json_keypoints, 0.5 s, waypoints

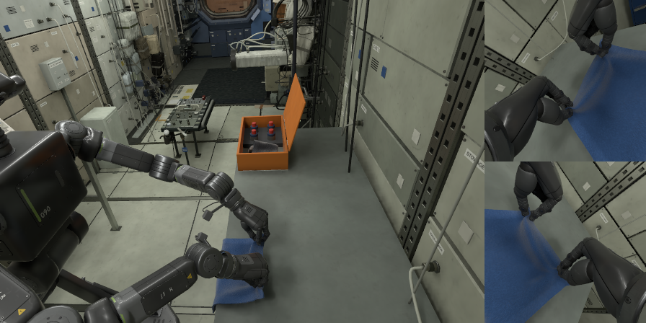R 641 -78 68, 18 0 -98, 85 51 15, 0, tips 14 37 125, 23 42 122, 8 49 127, -10 43 56, -22 42 51. L 641 73 67, 18 1 -98, -86 48 -16, 1, tips 15 -34 125, 23 -49 125, 5 -50 126, -10 -43 56, -22 -42 51. Base. Camera 690 -564 797, -10 83 -55, 99 8 -7
{"right": {"points": [619.5, -77.5, 186.5, 632.8, -83.0, 66.9, 649.7, -72.9, 70.0], "thumb": [14.3, 37.0, 124.5], "index": [22.6, 41.7, 122.5], "middle": [7.5, 48.7, 126.5], "ring": [-10.1, 42.7, 55.7], "little": [-21.9, 41.7, 50.9]}, "left": {"points": [619.0, 72.4, 185.0, 632.3, 78.4, 65.5, 650.0, 68.4, 68.7], "thumb": [14.7, -33.8, 125.1], "index": [23.0, -48.8, 125.2], "middle": [5.0, -49.9, 126.4], "ring": [-10.0, -42.9, 55.9], "little": [-22.0, -42.0, 50.6]}, "base": [0.0, 0.0, 0.000]}

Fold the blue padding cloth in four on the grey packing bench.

{"right": {"points": [671.2, -78.6, 176.1, 693.7, -83.1, 57.9, 710.4, -73.1, 62.4], "thumb": [17.8, 62.0, 114.2], "index": [19.8, 37.0, 120.8], "middle": [4.7, 36.2, 118.8], "ring": [-10.6, 42.1, 56.1], "little": [-21.5, 41.6, 51.0]}, "left": {"points": [670.6, 72.8, 175.8, 693.6, 78.7, 57.8, 710.6, 69.2, 62.3], "thumb": [17.5, -60.5, 115.1], "index": [20.1, -37.7, 120.7], "middle": [4.7, -36.5, 119.1], "ring": [-10.2, -43.2, 55.8], "little": [-21.5, -41.3, 51.0]}}
